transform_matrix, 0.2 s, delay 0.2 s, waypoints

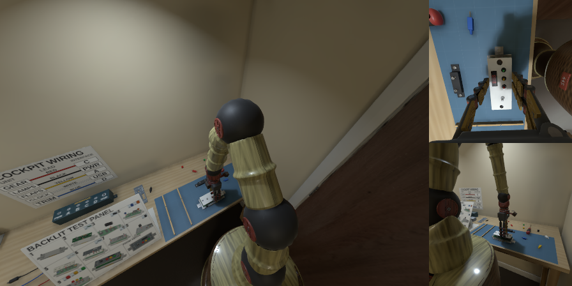R 423 -17 911, 0 0 -100, -100 -8 0, 56. Base. Camera 50 157 1774, 64 -30 -71, -43 -90 0
matrix: 0.076 -0.997 -0.003 0.423 -0.997 -0.076 -0.003 -0.017 0.002 0.003 -1.000 0.911; gripper: 0.056
base: 0.000 0.000 0.000

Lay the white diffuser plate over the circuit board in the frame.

matrix: 0.076 -0.997 -0.003 0.423 -0.997 -0.076 0.006 -0.017 -0.006 0.002 -1.000 0.907; gripper: 0.047
base: 0.000 -0.001 0.000
